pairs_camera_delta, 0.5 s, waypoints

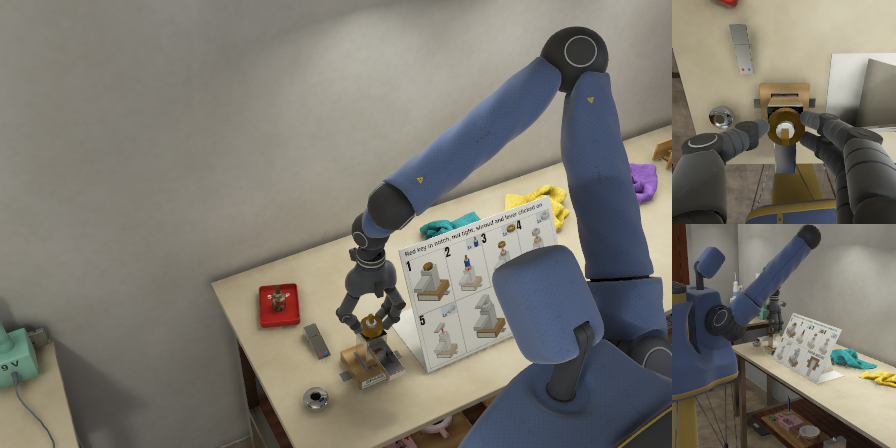R 76 215 1554, 3 77 64, 92 -26 28, 39, tips 0 -30 176, 15 30 177, -15 32 178. Camera 1316, -2 -77 -64

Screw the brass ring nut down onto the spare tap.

position x=+0 y=-1 z=+1 rotation rx=+1.7 ry=+43.5 rz=+36.1 grip=-15 thumb thumb_x=+0 thumb_y=+37 thumb_z=-17 index index_x=+0 index_y=-29 index_z=-10 middle middle_x=+0 middle_y=-32 middle_z=-11
